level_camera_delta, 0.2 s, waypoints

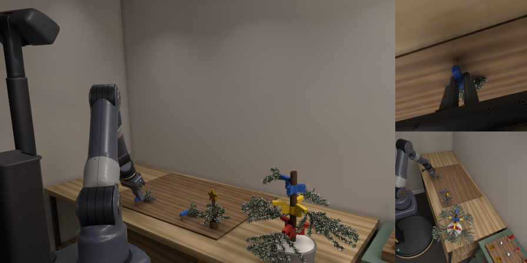R -277 551 1427, 25 91 32, -77 0 63, 11. Base. Camera 590, -1 18 98, 100 4 0

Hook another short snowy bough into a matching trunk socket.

R501489499500500500489 B500500500
